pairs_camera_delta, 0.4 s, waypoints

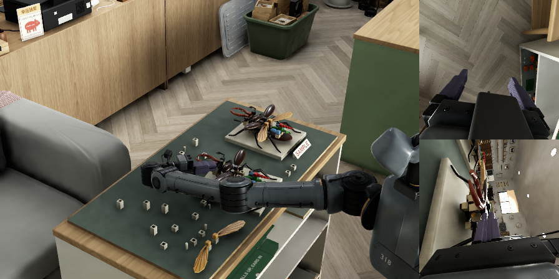R 8 90 2028, 95 -11 28, 4 -87 -49, 3. L 169 689 1539, -2 84 54, -55 -46 70, 94. Base. Camera 2110, 2 -84 -54

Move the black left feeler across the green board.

R: position x=-7 y=-8 z=-2 rotation rx=-5.6 ry=-2.4 rz=+4.6 grip=-3 | L: position x=+0 y=+0 z=+0 | base forward=+0 left=+0 turn_left=+0.0
